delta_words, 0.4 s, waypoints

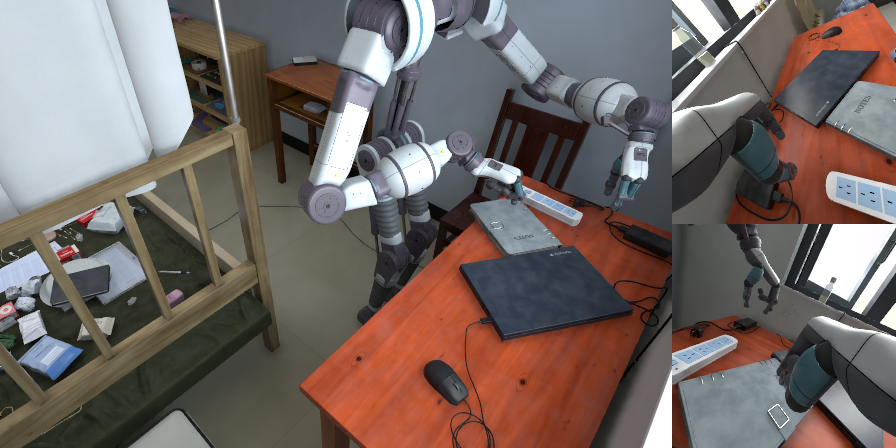R 545 798 1058, 43 90 -10, 70 -40 -59, 0, tips 30 55 100, 26 61 154, 8 54 93. L 824 760 1024, -6 100 3, 21 -2 98, 31, tips 21 -23 153, 22 -93 155, 9 -54 93. Base. Camera 1323, 0 64 77, 100 1 0

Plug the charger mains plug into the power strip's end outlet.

R right 0t501500500i500499500m500500500 L left 18 down 21 away 5 tipaway 3 cw 8 tipleft 4 open 1t500500499i500500500m499500500 B500500500
